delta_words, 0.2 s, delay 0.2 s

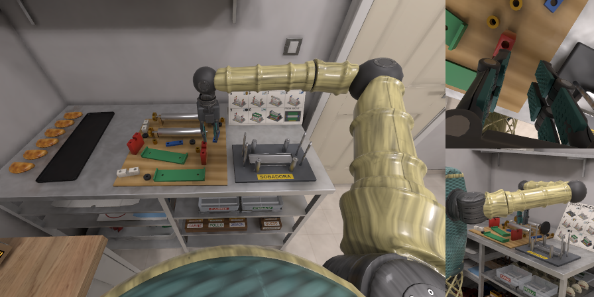R -54 496 574, 1 100 -1, 99 0 16, 34. Base. Head -19 45. Camera 1498, 0 71 70, 100 0 0

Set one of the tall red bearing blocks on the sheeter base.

R left 32 down 25 near 15 cw 10 B500500500
